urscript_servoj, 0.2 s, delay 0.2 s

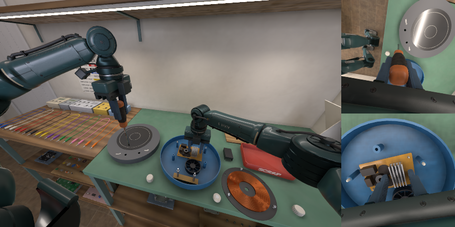R joints 86 -4 -96 56 -90 83 55, 523 58 45, 0 0 -100, 8 -100 0, 43. L joints 124 67 -95 111 113 -110 144, 369 311 286, 0 0 -100, 99 11 0, 29. Torso joints 335. Base. Camera 114 32 487, 80 30 -51, 35 -94 0
servoj([1.5048, -0.0638, -1.6708, 0.9791, -1.5716, 1.4568, 0.9660]) # right
rq_move(155) # right
servoj([2.1608, 1.1648, -1.6528, 1.9433, 1.9682, -1.9115, 2.5193]) # left
rq_move(188) # left
set_torso([0.335])
set_base([0.000, 0.000, 0.0000])

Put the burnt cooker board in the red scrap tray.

servoj([1.5028, -0.0639, -1.6724, 0.9783, -1.5726, 1.4542, 0.9654]) # right
rq_move(248) # right
rq_move(255) # left
set_base([0.000, 0.000, 0.0003])
